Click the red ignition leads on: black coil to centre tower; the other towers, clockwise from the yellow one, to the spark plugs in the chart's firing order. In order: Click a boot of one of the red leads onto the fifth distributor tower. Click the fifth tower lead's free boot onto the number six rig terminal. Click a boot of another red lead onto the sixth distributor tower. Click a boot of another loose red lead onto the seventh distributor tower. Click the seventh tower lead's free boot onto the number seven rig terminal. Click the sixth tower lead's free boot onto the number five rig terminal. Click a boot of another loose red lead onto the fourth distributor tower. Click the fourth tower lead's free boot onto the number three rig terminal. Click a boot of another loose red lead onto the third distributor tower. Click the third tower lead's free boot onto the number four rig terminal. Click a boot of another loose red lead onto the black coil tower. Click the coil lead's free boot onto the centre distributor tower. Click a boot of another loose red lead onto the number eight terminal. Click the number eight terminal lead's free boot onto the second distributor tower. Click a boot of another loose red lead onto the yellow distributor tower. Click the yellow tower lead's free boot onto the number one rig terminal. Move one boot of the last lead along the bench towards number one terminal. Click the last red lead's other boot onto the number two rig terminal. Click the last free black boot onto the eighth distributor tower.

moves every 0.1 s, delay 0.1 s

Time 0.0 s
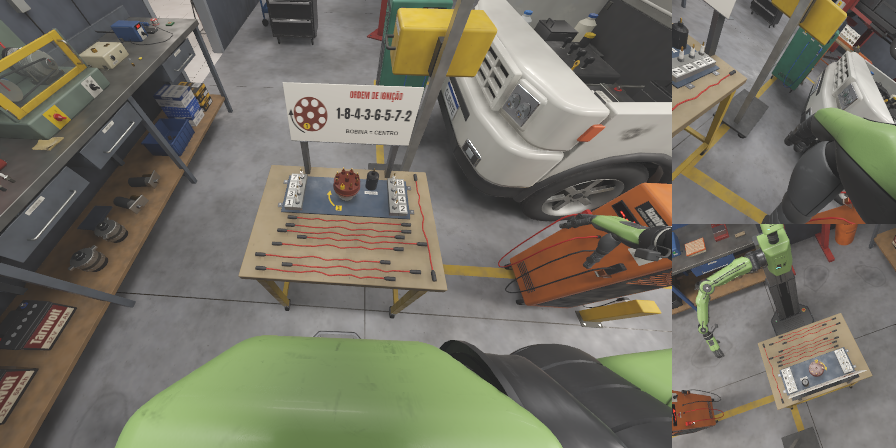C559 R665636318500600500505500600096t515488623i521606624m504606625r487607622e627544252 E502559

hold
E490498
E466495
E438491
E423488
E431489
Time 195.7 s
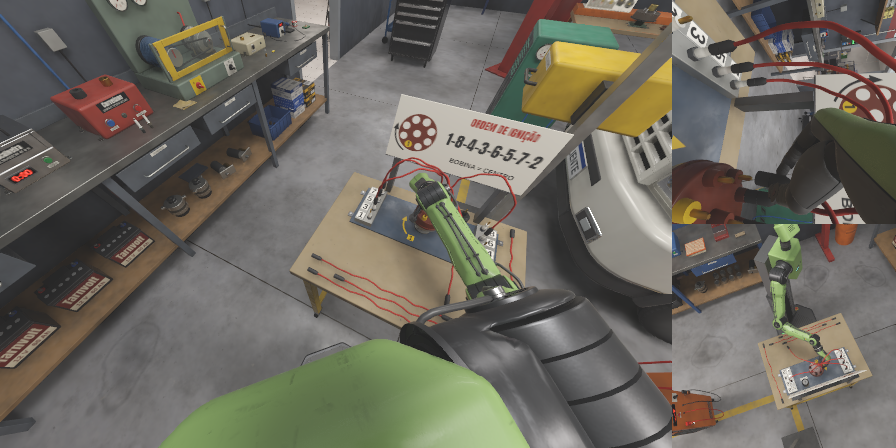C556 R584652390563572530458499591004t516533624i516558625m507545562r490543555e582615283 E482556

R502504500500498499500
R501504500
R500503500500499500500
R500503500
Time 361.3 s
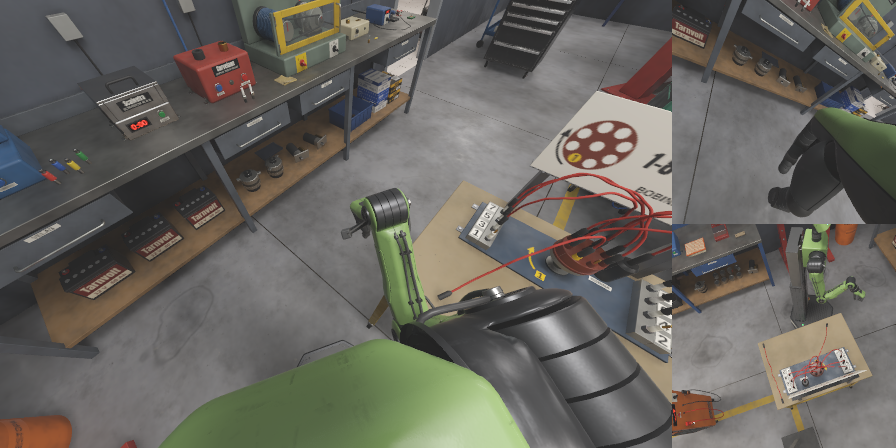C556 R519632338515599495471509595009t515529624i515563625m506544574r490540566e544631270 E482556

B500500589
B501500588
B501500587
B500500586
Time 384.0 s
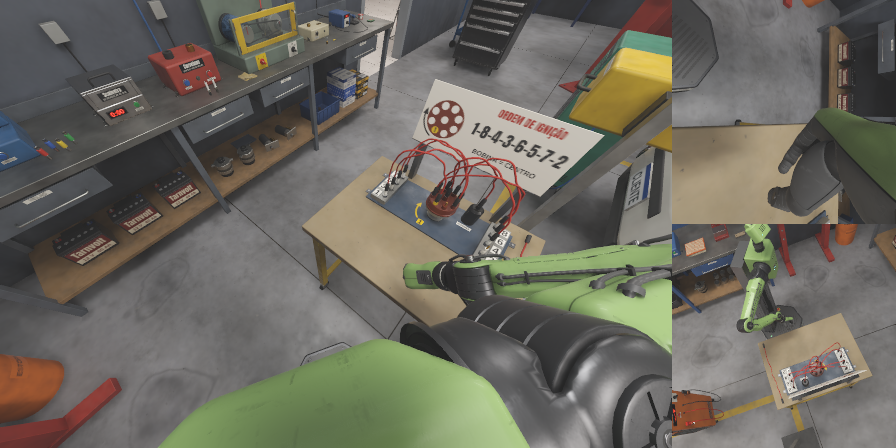C556 R562655313534580550407537505009t515529625i515564626m506543575r490540566e620559276 E482556

hold
hold
hold
hold
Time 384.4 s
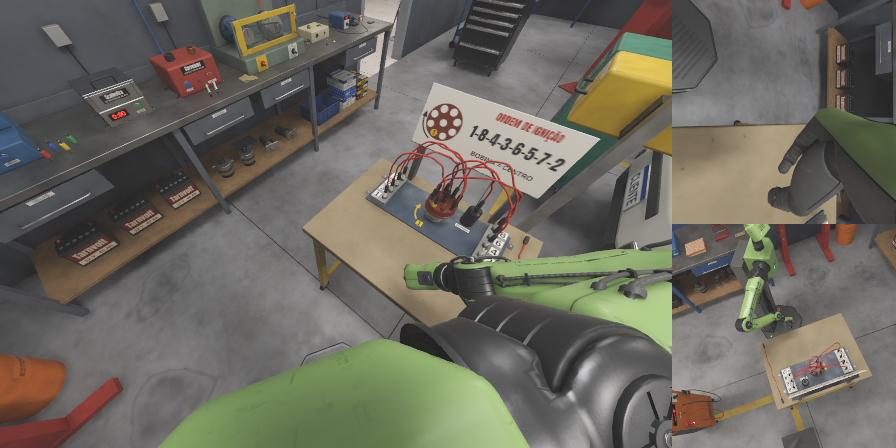C556 R562656313534580550407536505009t515529625i515564626m506543575r490540566e620559274 E482556

R499499500
B497500492
B493500479
B488500463
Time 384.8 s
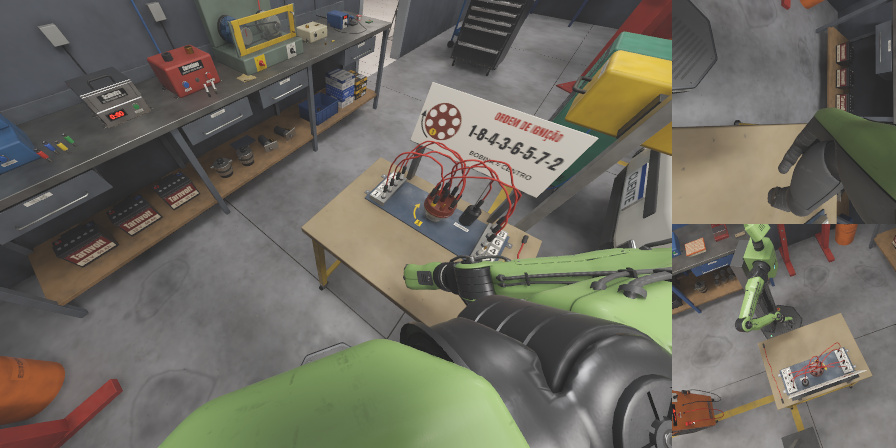C556 R562656313534580550407536505009t515529625i515564626m506543575r490540566e620559275 E482556

B484501449
B480501438
R501500498 B477501430
B476502426
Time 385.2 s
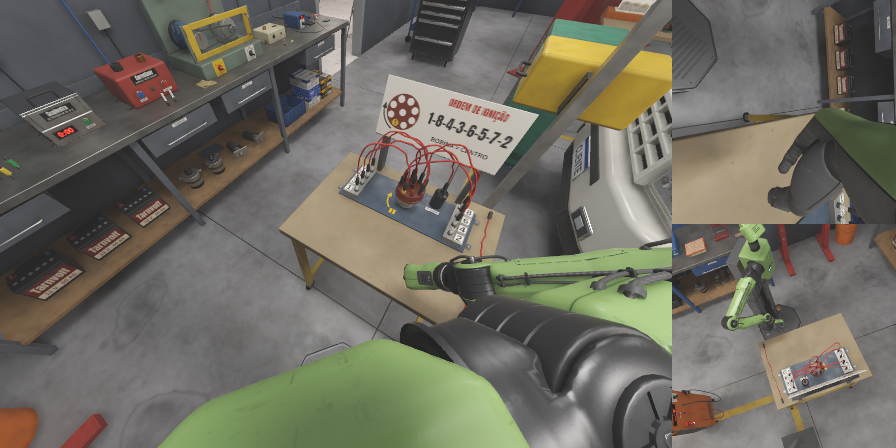C556 R562656313534580550407536505009t515529625i515564626m506543575r490540566e619559278 E482556

B475502424
B476502427
B478501433
B481501440
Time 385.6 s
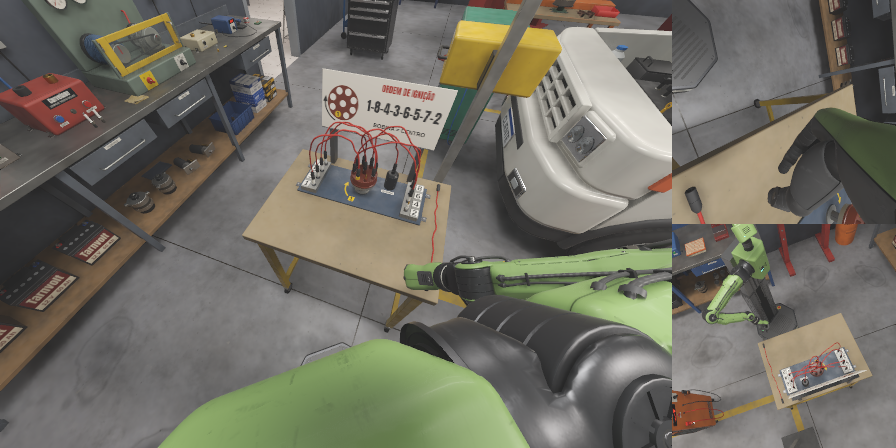C556 R562656313534580550407536505009t515529625i515564626m506543575r490540566e618559279 E482556

B484501452
B488501465
R499499501 B493500480
B498500496
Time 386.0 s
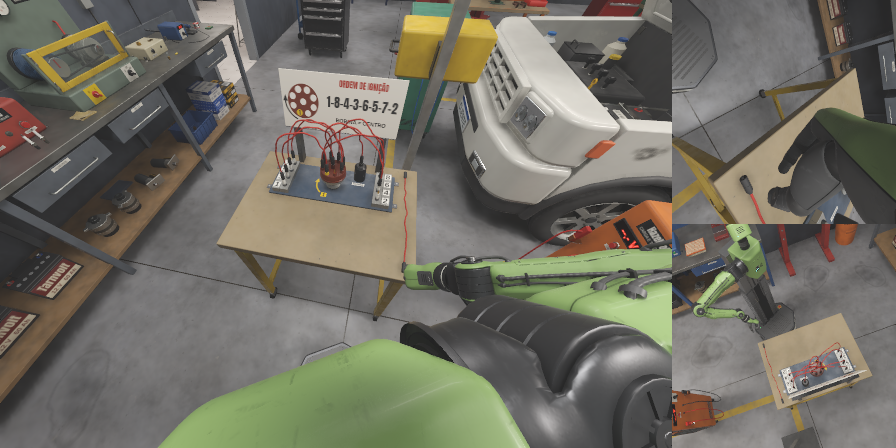C555 R562656314534580550407536505009t515529625i515564626m506543575r490540566e620559276 E482556

R498500502 B500500512
B501500528
R499500501 B500500542
R499499500 B500500554
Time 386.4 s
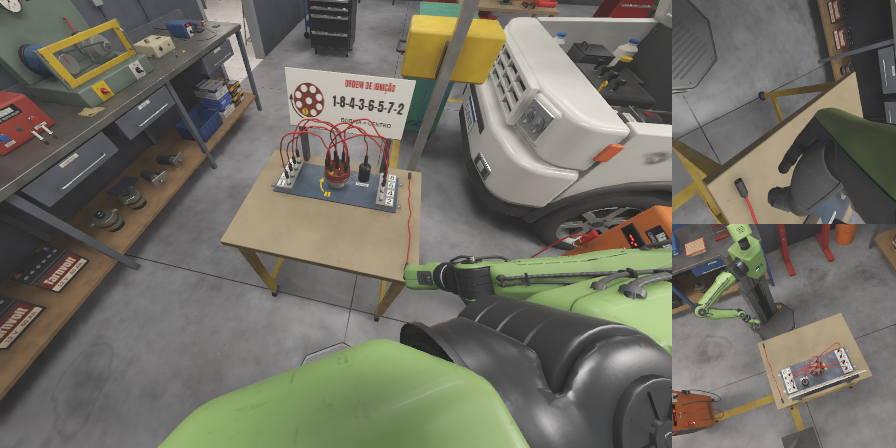C556 R562656313533580550407536505009t515529625i515564626m506543575r490540566e621559272 E482556

B500500564
B500500571
B500500575
B500500576
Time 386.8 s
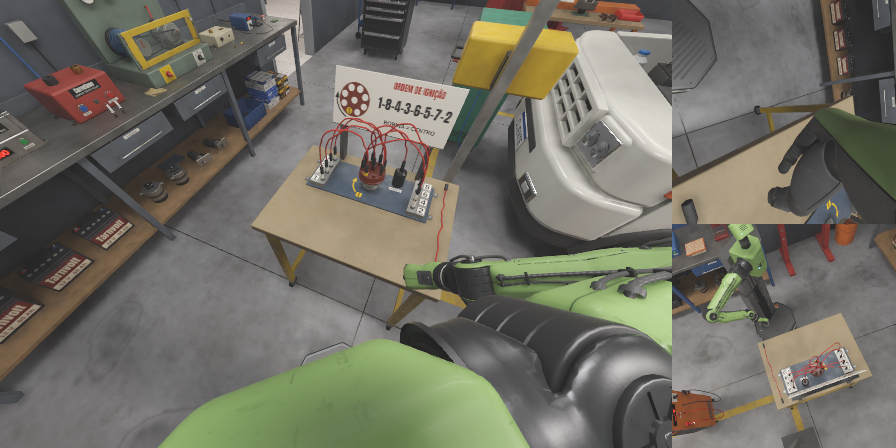C556 R562656313533580550407536505009t515529625i515564626m506543575r490540566e622559271 E482556

B500500574
B500500569
B500500560
B500500549
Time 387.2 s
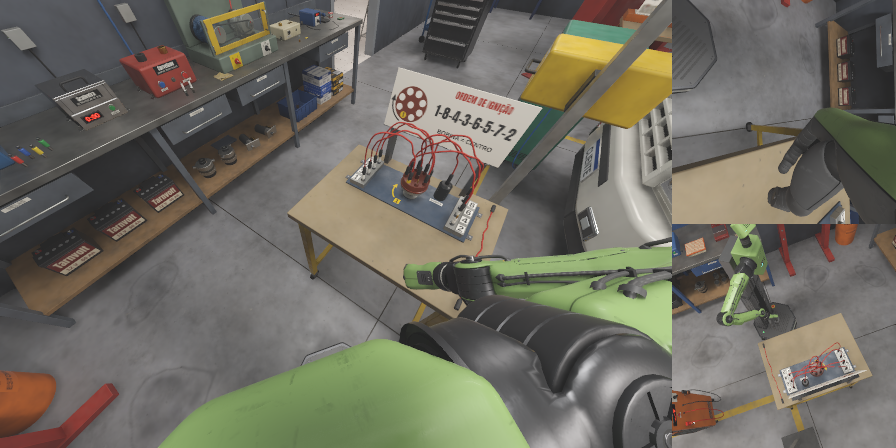C556 R562656313534580550407536505009t515529625i515564626m506543575r490540566e620559275 E482556

B500500535
B500500521
hold
R501500499
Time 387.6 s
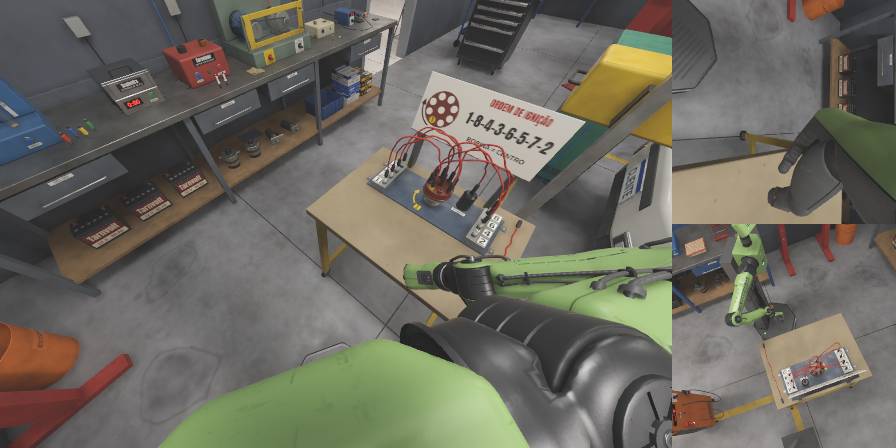C556 R562656313534580550407536505009t515529625i515564626m506543575r490540566e621559274 E482556

hold
hold
hold
R513514503497507504500
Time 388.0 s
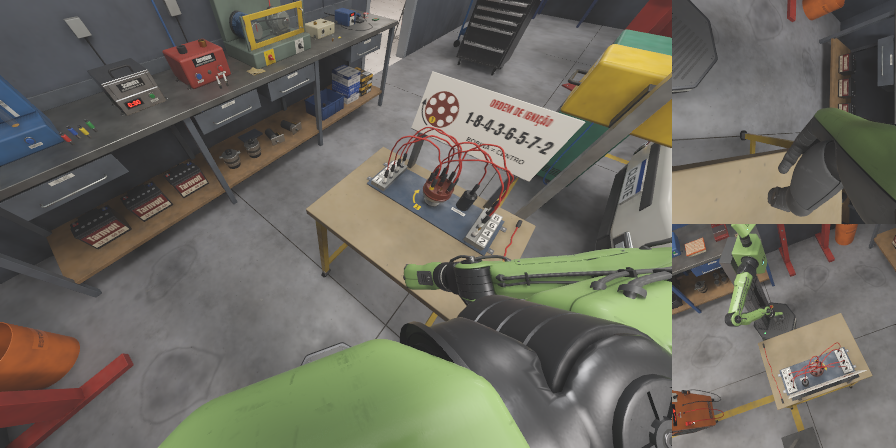C556 R562656313534580550407536505009t515529625i515564626m506543575r490540566e620559275 E482556

R527529506495514509500
R540537505493518513500
R546536501493520514500
R548532496493520513500
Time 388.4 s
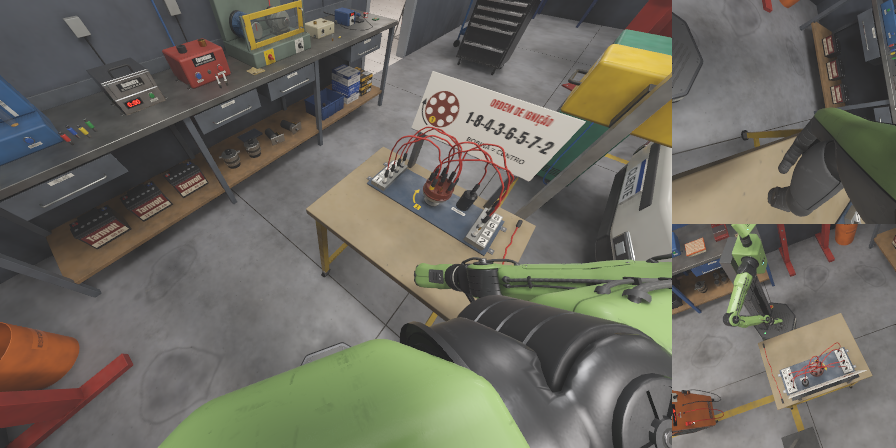C556 R574668315531588537405524521009t515529625i515564626m506543575r490540566e621562270 E482556

R548528491493520513500
R547524486493519513500
R547520482493518512500
R544515479493517511500
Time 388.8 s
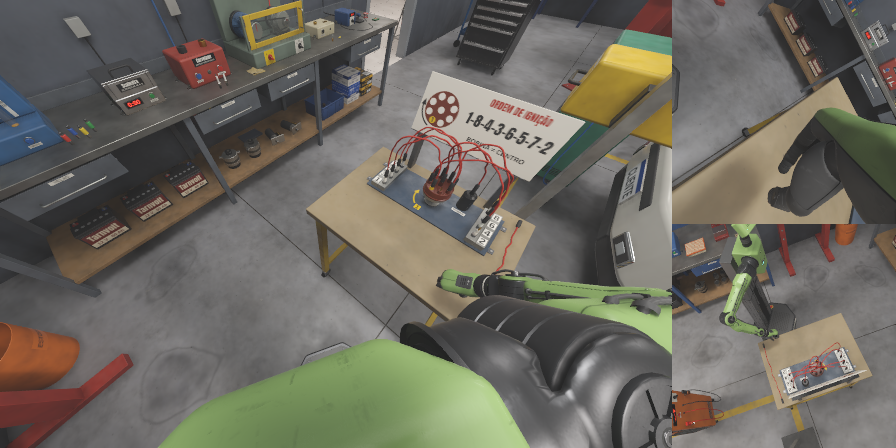C556 R594680309521596520412510546009t515529625i515564626m506543575r490540566e622567260 E482556

R542511477494516511500
R536508477495514510500
R531505477495512508500
R524503480496510506500
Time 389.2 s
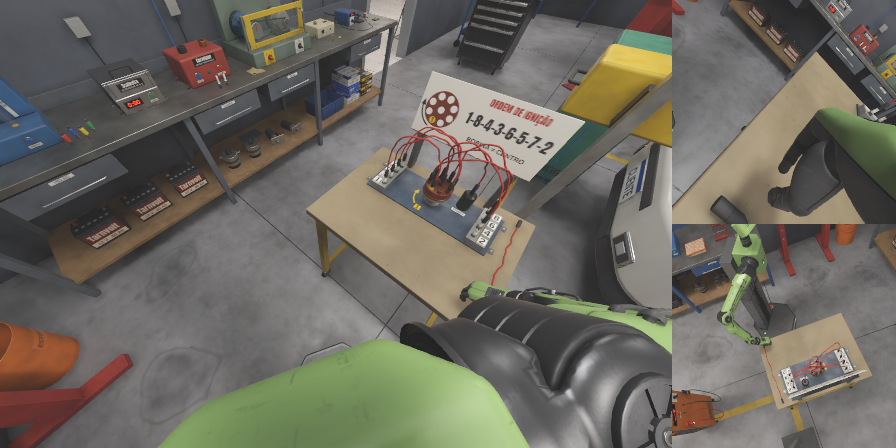C556 R610684299509599508423502564009t515529625i515564626m506543575r490540566e621570252 E482556

R519502483497508505500
R511501490498505503500
hold
hold
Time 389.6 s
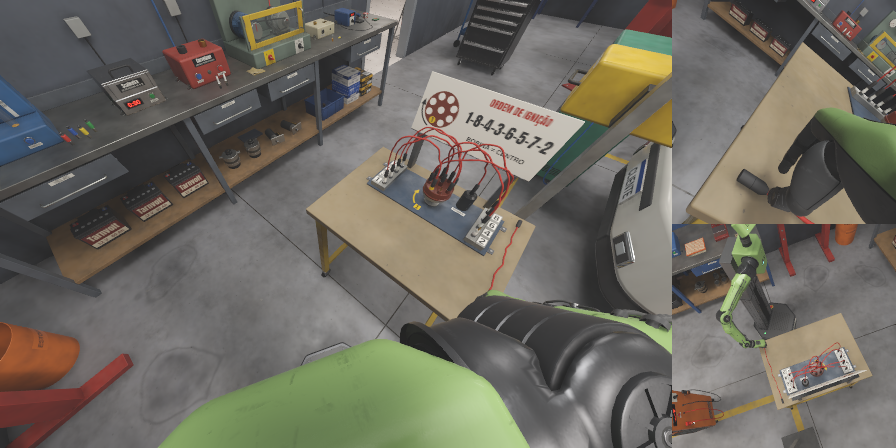C556 R617685293503600504430500571009t515529625i515564626m506543575r490540566e620572248 E482556

hold
hold
R496508497503500497500t500498500i500502500
R493516494506501494500
